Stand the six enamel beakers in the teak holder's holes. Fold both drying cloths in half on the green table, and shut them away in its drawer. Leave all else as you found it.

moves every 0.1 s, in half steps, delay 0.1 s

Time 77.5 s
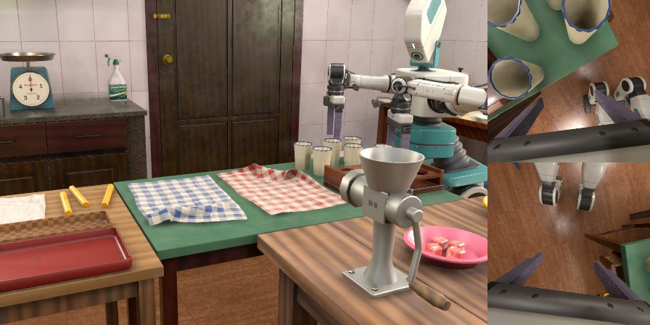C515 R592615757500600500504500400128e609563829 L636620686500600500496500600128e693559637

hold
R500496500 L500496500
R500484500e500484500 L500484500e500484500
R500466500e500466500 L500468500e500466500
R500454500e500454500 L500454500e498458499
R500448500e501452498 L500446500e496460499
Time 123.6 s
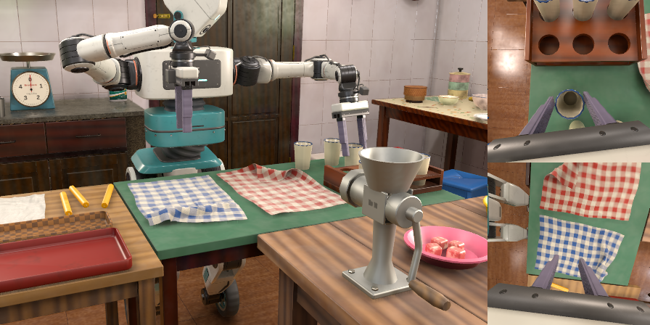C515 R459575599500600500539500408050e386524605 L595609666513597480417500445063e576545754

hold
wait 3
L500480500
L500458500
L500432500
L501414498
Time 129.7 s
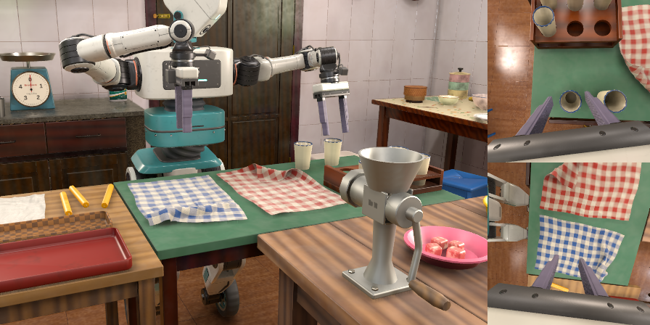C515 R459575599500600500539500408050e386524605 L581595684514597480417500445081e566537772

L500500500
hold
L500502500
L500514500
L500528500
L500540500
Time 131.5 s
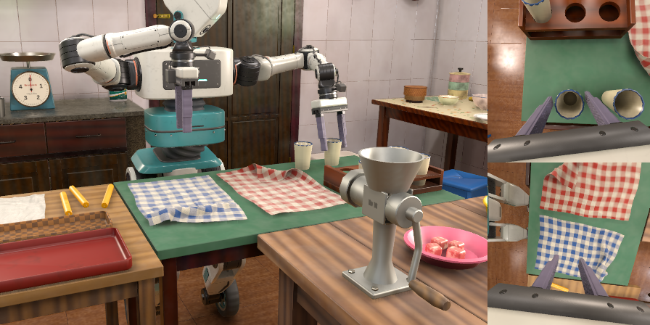C515 R459575599500600500539500408050e386524605 L581609684513597480417500445071e565536772

hold
hold
hold
L500478500
L501452498
L500424500e502512501
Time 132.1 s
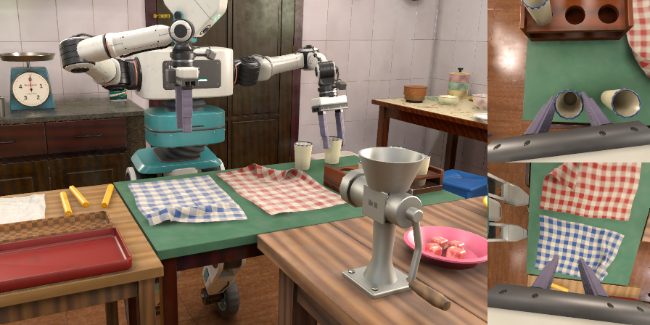C515 R459575599500600500539500408050e386524605 L581605684513597480417500445061e565536772

L501408496
L508408481
L516422459
L527456430
L537490407
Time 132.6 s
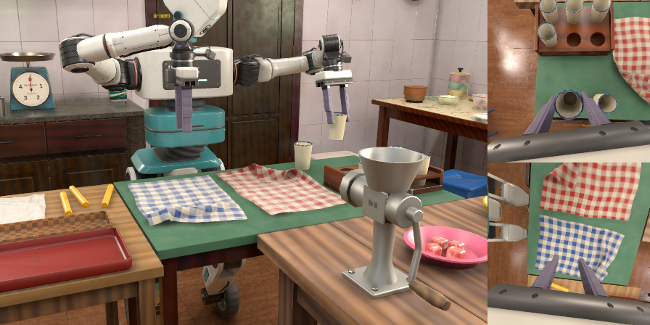C515 R459575599500600500539500408050e386524605 L583583678513597480417500445061e570540765

L541508398498500499500
L541508395
L541508395
L543508396e511516392
L542508401
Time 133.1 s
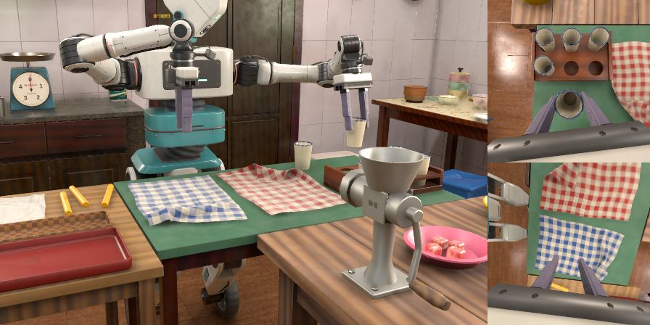C515 R459575599500600500539500408050e386524605 L594584650512597480417499445061e580549735

L539506404
L532506423
L523504444
L517502465
L510502480
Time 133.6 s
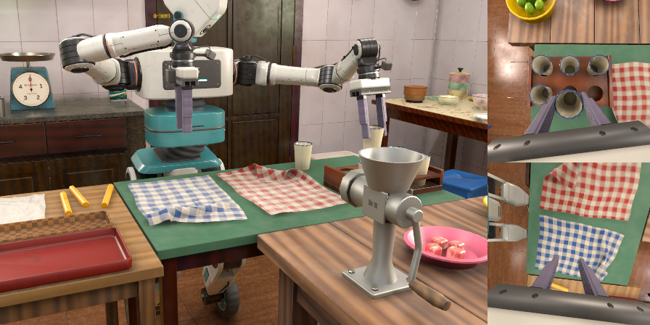C515 R459575599500600500539500408050e386524605 L602586629512597480417499445061e579550712

L506500489
hold
hold
hold
L502520497
L504540495
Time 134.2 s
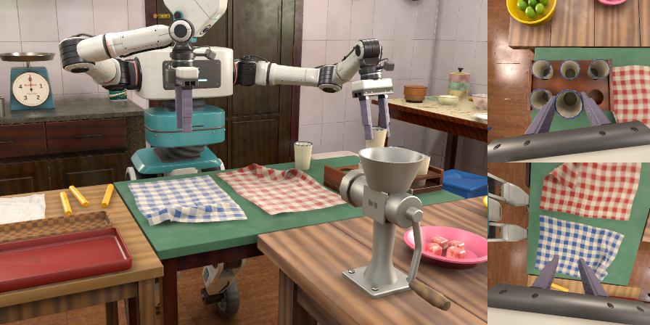C515 R459575599500600500539500408050e386524605 L603586627513597479417500445061e579550709

L502554497
L501558498
L500556500
L500546500
L500530500
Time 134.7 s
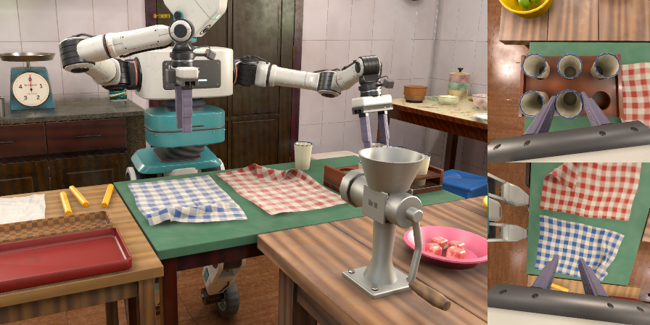C515 R459575599500600500539500408050e386524605 L603600627513597479417500445061e579555711

L500518500500502500520
hold
L500502497
hold
hold
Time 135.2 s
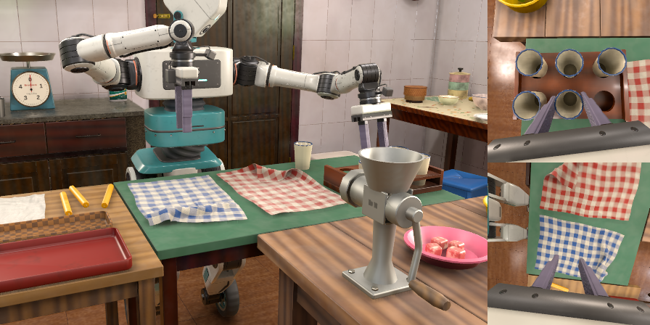C515 R459575599500600500539500408050e386524605 L603604627513597480416500445061e579557712

hold
hold
hold
L500478500
L499454502e502478494
L495434504e502472494
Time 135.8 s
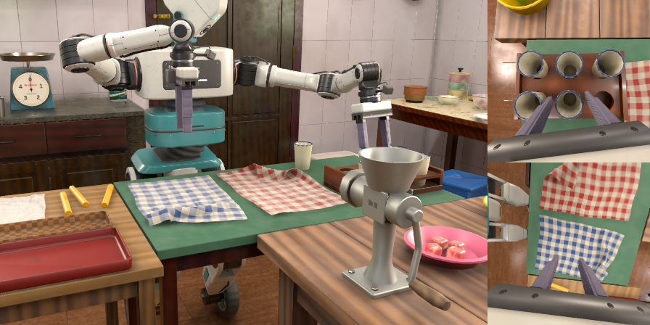C515 R459575599500600500539500408050e386524605 L603601627513597479416500446081e579556712

L487430513502502501500e502472497
L459454537504508501500
L432482558506514502500
L420500570506518502500
L415504573508520503500
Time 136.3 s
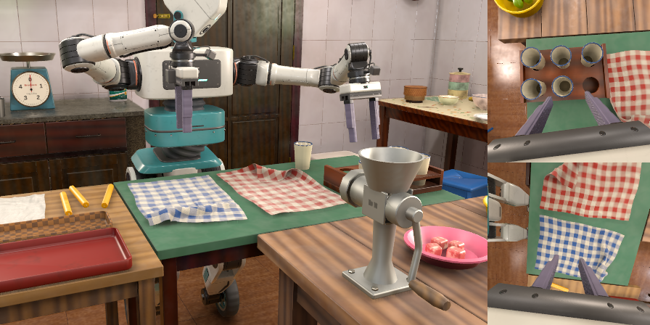C515 R459575599500600500539500408050e386524605 L593589636511598481412501452081e580551717

L414506575506518505500
L415506573506518505500
L415506573508518503500
L415506573509518505500
L416510572508518506500
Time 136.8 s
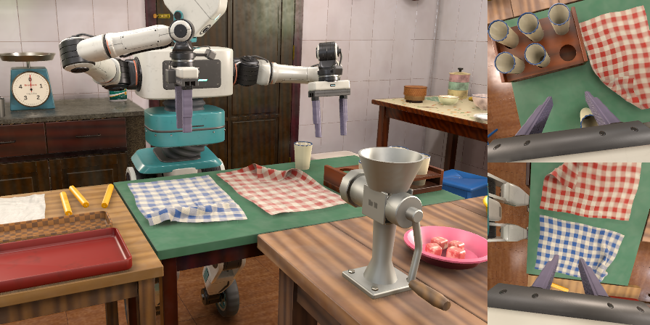C515 R459575599500600500539500408050e386524605 L570591656507599485405502468081e580550734

L420514567506514505500
L438518553505508504500
L457520535503504502500
L474516520
L486510512
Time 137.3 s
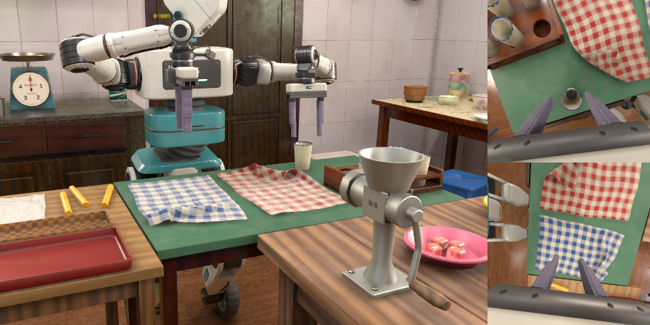C515 R459575599500600500539500408050e386524605 L553595670504599488403501476081e579547744

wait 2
L500500500
hold
L500502500
L500514500
L500530500
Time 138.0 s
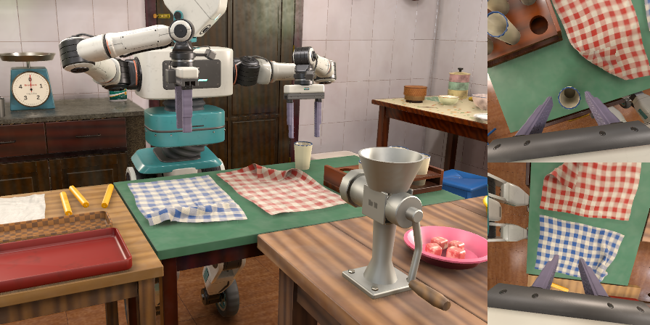C515 R459575599500600500539500408050e386524605 L552596671503599488403500476081e578547746

L500540500
L500544500
L500540500
L500530500
L500520500
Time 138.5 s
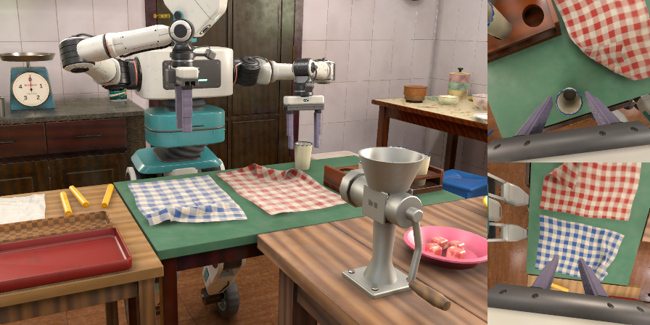C515 R459575599500600500539500408050e386524605 L552606671503599488403500476081e578547748

L500512500
hold
hold
L500500500500500500469
hold
hold
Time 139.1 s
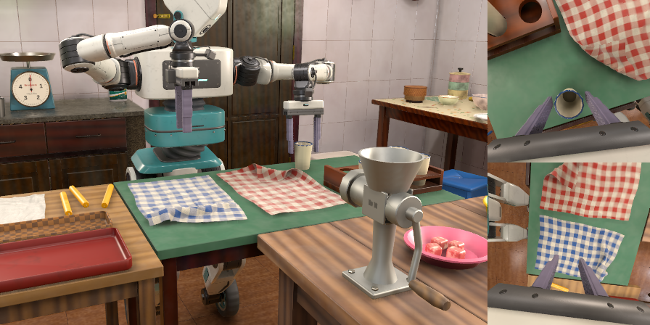C515 R459575599500600500539500408050e386524605 L552609671503599488403500476081e578548748

hold
hold
hold
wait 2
L500478500
L500452500
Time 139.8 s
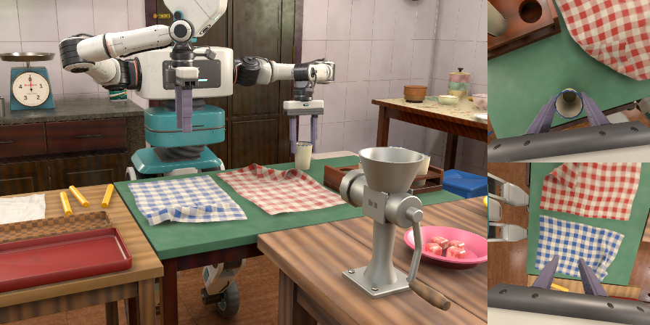C515 R459575599500600500539500408050e386524605 L552608671503599488403500476060e578548748

L500424500
L502408497
Re500500500 L510408480e511498453
L521422460e513502431
L536456434
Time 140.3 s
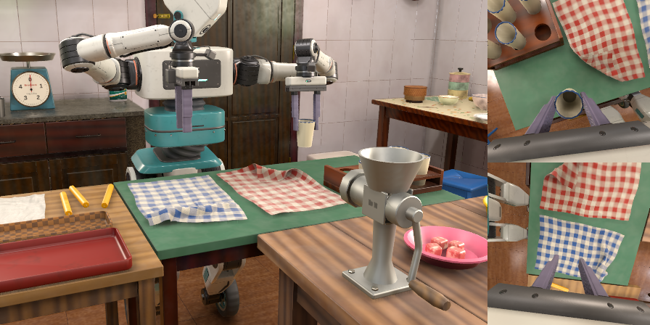C515 R459575599500600500539500408050e386524605 L554586668503599488403500476060e579547742

L547490413
L552506404e502508423
L553510402e499496433
L556508402497500498500
L556508402
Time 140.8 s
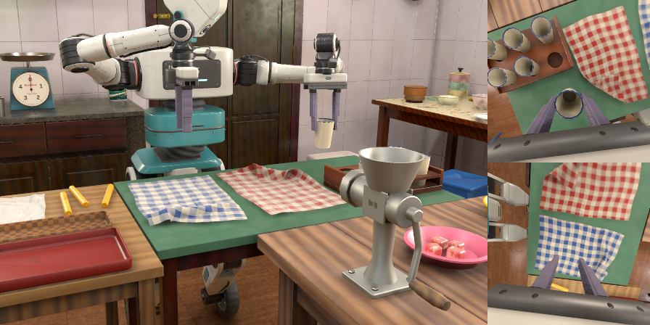C515 R459575599500600500539500408050e386524605 L567584644502599489403499476060e580548720

L552508404
L551508408
L542508426
L530506448
L520502468497502498500
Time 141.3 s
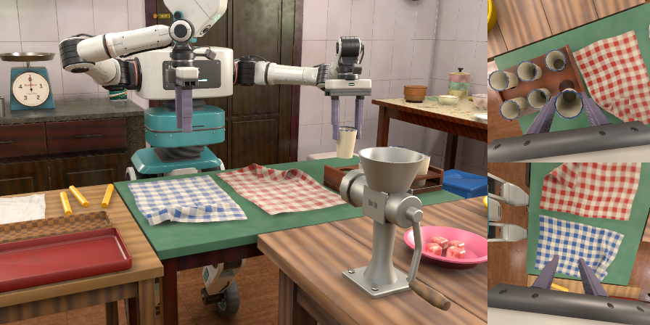C515 R459575599500600500539500408050e386524605 L579586621502599489403499477060e576548699

L513502480
L507502491
L504500495
hold
L501500498
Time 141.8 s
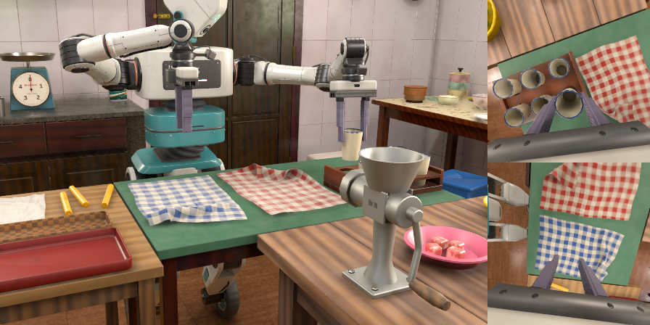C515 R459575599500600500539500408050e386524605 L581586618503599488403500477060e574547695

hold
hold
L496520502
L495540504
L499554502
L500558500
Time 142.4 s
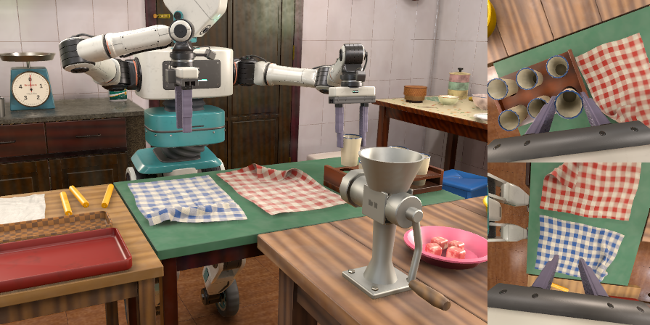C515 R459575599500600500539500408050e386524605 L581592618503599488403500477060e575550696

L498554499e503516512
L500546500
L500530500
L500518500500500500521
L500508500
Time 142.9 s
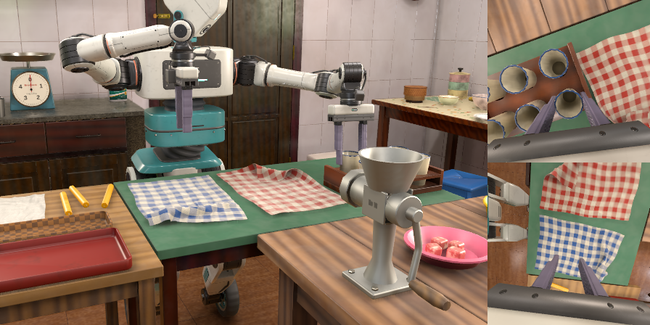C515 R459575599500600500539500408050e386524605 L581604618503599488403500477060e575554699

hold
hold
hold
hold
hold
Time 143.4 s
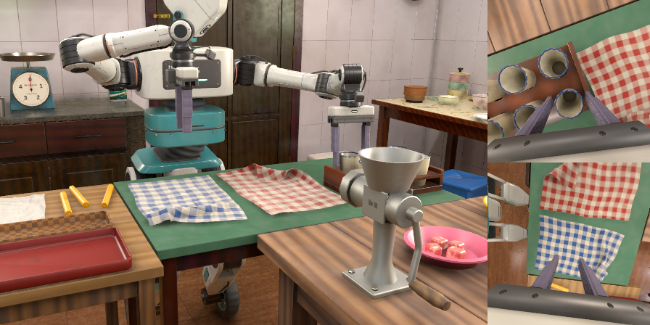C515 R459575599500600500539500408050e386524605 L581605618503599488403500477081e575555699

hold
L500478500
L500454500
L497434500
L494426501500504500479
L485442503503520500500
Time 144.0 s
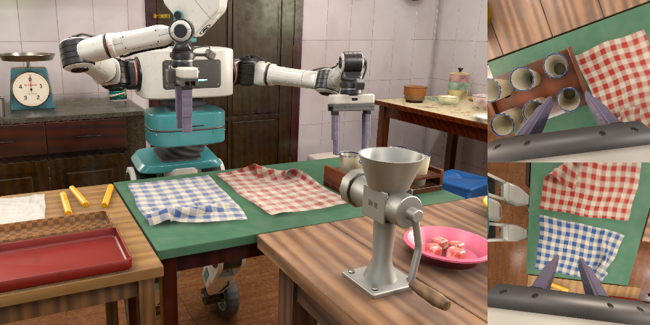C515 R459575599500600500539500408050e386524605 L581594618503599488403500478081e575552698

L469468507504536498500
L458490508504546498500
R503502500500500500510 L455498508504550498500
R519510502 L454502510505552496500e500494500
R539522505 L454504510505552496500e503480502
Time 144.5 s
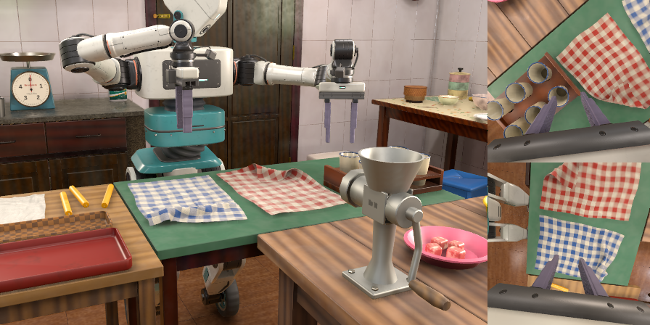C515 R459575599500600500539500408050e386524605 L571588620500600490401502516060e574549696

R565536507 L457504510506552499500e500484500
R585546511 L457504510506552499500e498496496
R595548511 L457504510506552499500
R595552511 L456506511506552499500
R597552512 L457510510504550498500
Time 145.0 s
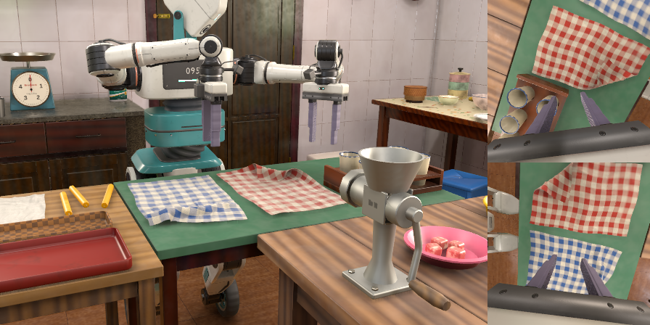C515 R480586601499600501539501408060e404528604 L559589622499600495421502561060e574546695

R594552512 L459520507504550498500e499490494
R585544511 L464534500506548499500
R572538508 L472542496504542498500
R552528505 L480540497503530500500
R533516503 L490528497500516500500
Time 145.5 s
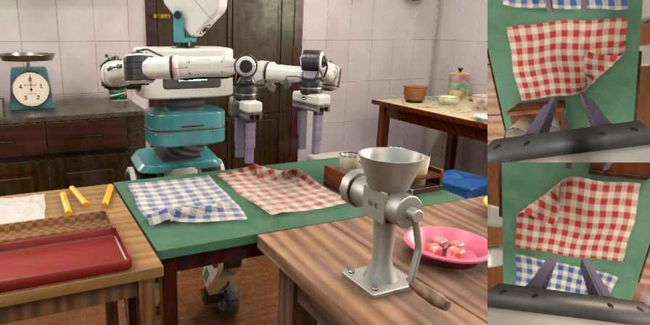C515 R503599604499600501539501408060e427534611 L549597623500600500455500589060e573547693

R517508501 L494516498500508500500
R508504499 L497510498500504500500
R503502500 L498504499500502500500
hold
R500500500
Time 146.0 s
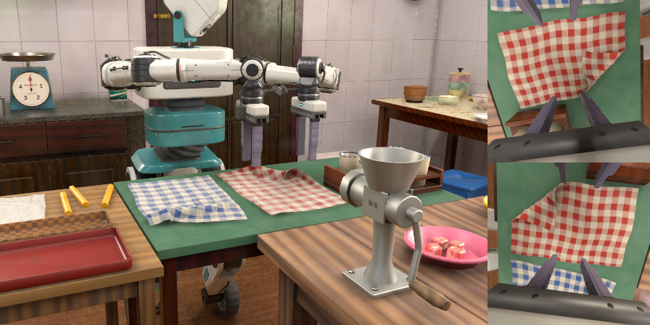C515 R506600605500600500539500408060e432536613 L548600623500600500461500592060e572549692

hold
R500504500 L500504500
R499520502 L499520502
R496540502 L496542502
R495560504 L493562502
R495570504 L493570502
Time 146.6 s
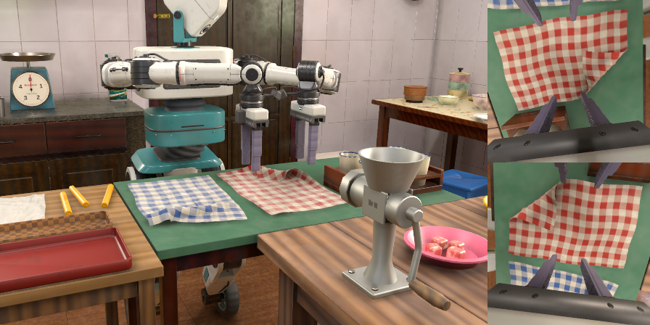C515 R506605605500600500539500408060e431538612 L548605623500600500460500592060e573551692

R496560502 L496560502
R499546502 L497546500
R499538502 L499538502
R500534500498498499500 L499534502
R500524500 L500524500e502502504
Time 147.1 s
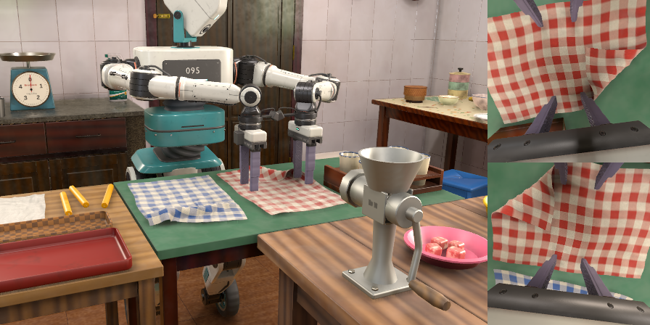C515 R505620606500600500539500408060e431545612 L546620623500600500460500592060e572557694

R500514500 L501516498
R500512500
L500512500
hold
hold
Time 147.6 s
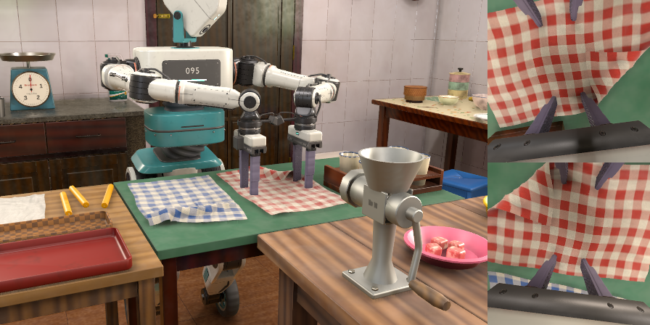C515 R505622606500600500540500408060e431547612 L546622623500600500460500592060e572557694

R500512500500500500495 L501512498500500500495
hold
hold
L500512500500500500495
R501512498500500500495
L500512500500500500495
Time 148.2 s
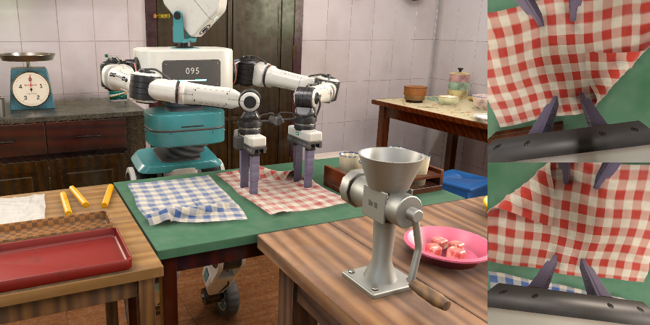C515 R505622606500600500540500408052e431547612 L546622623500600500460500592052e572557694

R500512497500500500495
L501512498500500500495
R500512497500500500495
L501512498500500500495
R500512497500500500495
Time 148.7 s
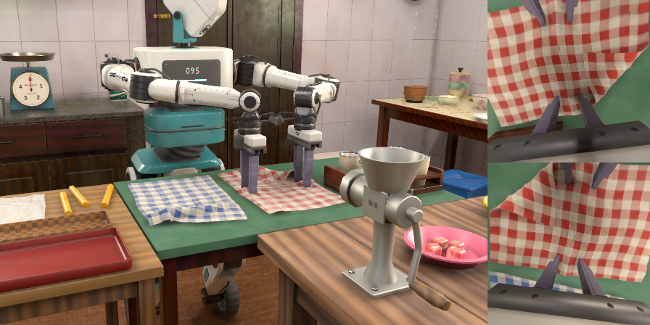C515 R505622606500600500540500408044e431547612 L546622623500600500461500592041e572557694

L501512498500500500495
R500512497500500500495
L501512498500500500495
R500512497500500500495
L501512498500500500495
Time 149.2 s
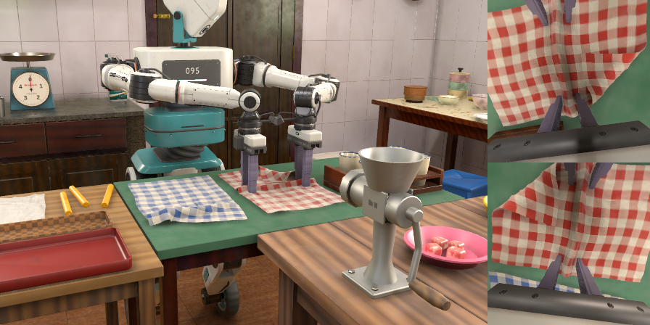C515 R505622606500600500540500408033e431547612 L546622623500600500460500592033e572558694

R500512497500500500495
L503512500500500500495
R500512497500500500495
L502512501500500500495
R500512497500500500495
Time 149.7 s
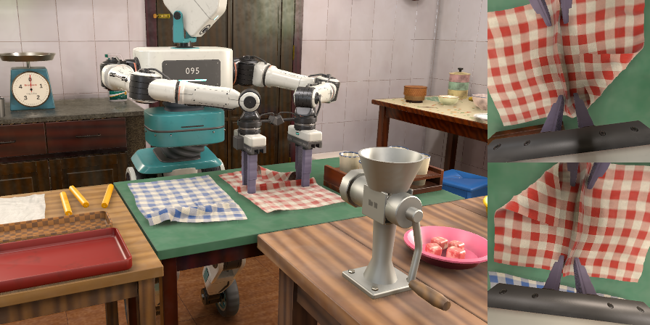C515 R505622606500600500540500408025e430547612 L546622623500600500461500592021e572558694

L501512498500500500495
R500512497500500500495
L501512498500500500495
R500512497500500500495
L503512500500500500496
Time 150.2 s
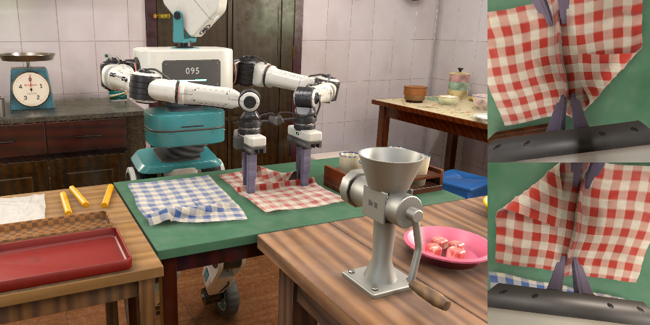C515 R505622606500600500540500408013e430547612 L546622623500600500461500592013e572558694

R500512497500500500496
L503512500502500501497
R500512497500500500497
L502512501500500500497
R500512497500502500497
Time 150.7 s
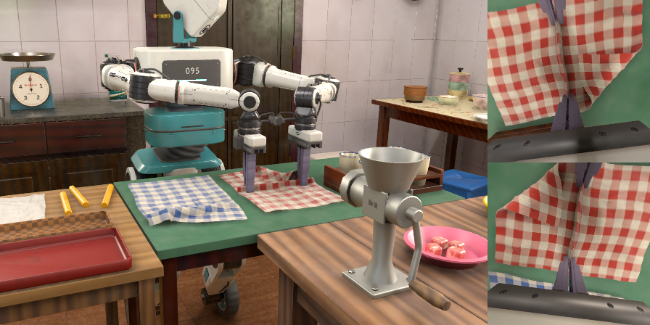C515 R505622606500600500540500408004e430547612 L546622623500600500461500592003e572558694

hold
R500512497500500500500 L502512501503500500505
hold
hold
R500512497500500500505
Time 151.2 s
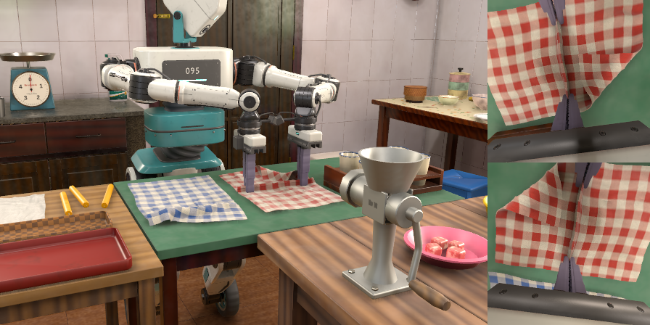C515 R505622606500600500540499408002e430547612 L546622623500600500461500592003e572558694

hold
hold
hold
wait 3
R500490500 L499490504
R499466504 L498466509
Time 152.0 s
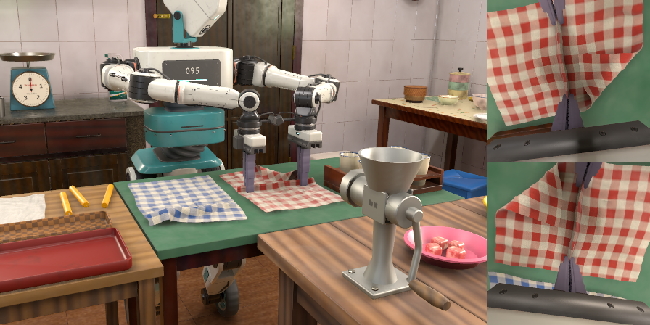C515 R505622606500600500540499408002e430547612 L546622623500600500461500592003e572558694

R498430509 L497432510
R495410514 L495410514
R495404514 L493404512500498500500
R495406514 L495404514
R496406515502498501500e499476504 L493404515e501446498
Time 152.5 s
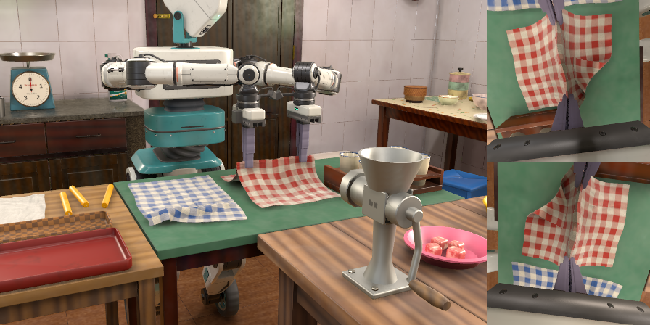C515 R504601609501600499540499408002e428537611 L545602626500600499460501592003e574551695

R495406516e501452511 L492406517e504426505
R495408516 L492408517e498418509
R497410518 L494412518e495418514
R495428516 L495426516e493432512
R496448512 L496446512e493452509
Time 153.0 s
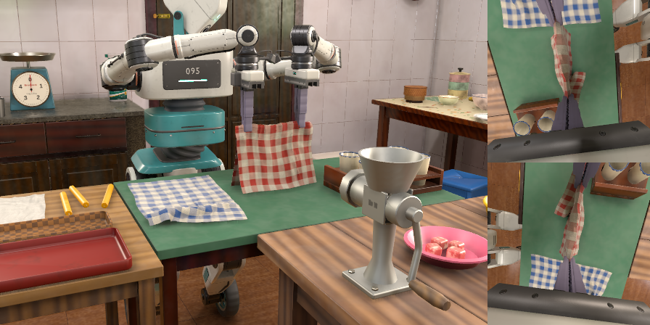C515 R503576613500600500540500409002e428524614 L543576631500600500460501592003e573532696

R498466506 L497468508e494468505
R499482504 L498482503e496480505
L500492500500498500500
R500498500
hold
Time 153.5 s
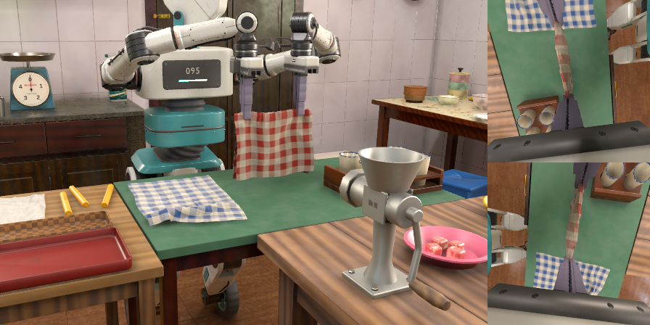C515 R502570615500600500540500409002e429520616 L543569632500600500459500591003e572524698

hold
hold
hold
hold
hold
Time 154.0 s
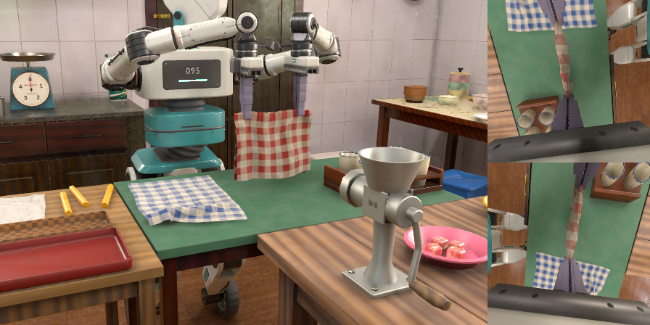C515 R502569615500600500540500409002e429520616 L543570632500600500459500591003e572524698

hold
hold
hold
hold
hold
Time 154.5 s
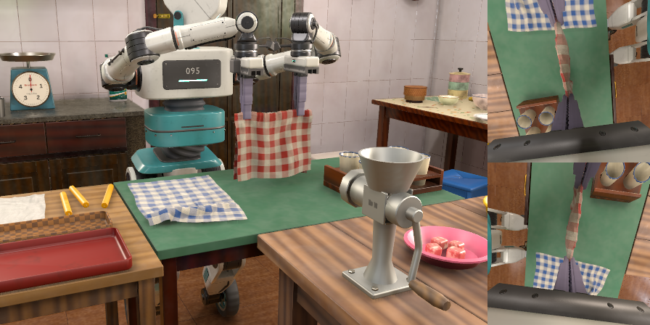C515 R502569615500600500540500409002e429520616 L543570632500600500459500591003e572524698

hold
hold
hold
hold
hold
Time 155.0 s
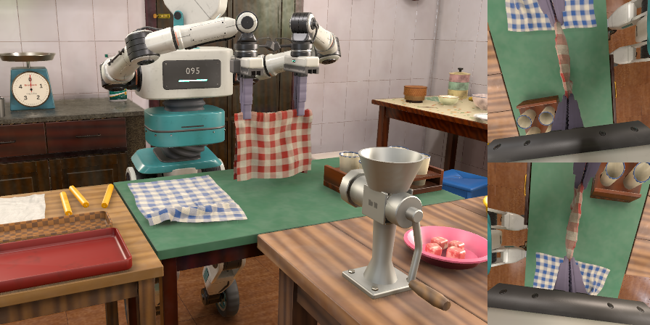C515 R502569615500600500540500408002e429520616 L543570632500600500459500591003e572524698

hold
R495520509 L495520509
R492540519 L490540520
R487556533502498501500 L484556533502502501500
R481564544505498504500 L481564544505502504500
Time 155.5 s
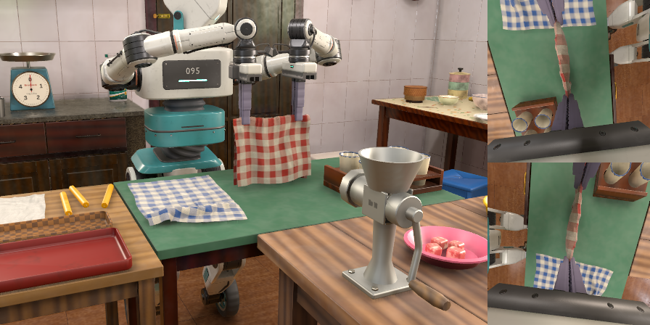C515 R501575617500600500540500409002e427521614 L541575635500600500459500591003e573526700

R475566552508500503500 L477564553508500503500
R473564558510500503500 L473562558509500505500e512520527
R473560560510500503500 L472560559509500505500
R475560562511500506500 L475560559511500506500
R473560560511500506500 L476560560511500506500
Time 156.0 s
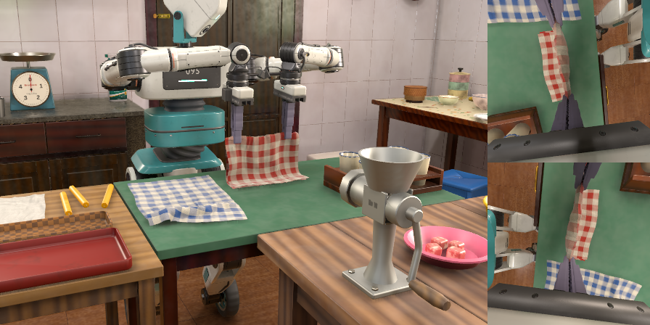C515 R494593632497600507541507409002e424530610 L534593650497600507460493591003e577533707

R475560559512500504500 L475560559511500506500
R473560558510500503500 L473560560509500505500
R472560559509500505500 L473560560510500503500
R475554559509500505500 L475554559509500505500
R476546557509500505500 L474546556509500505500e505516519
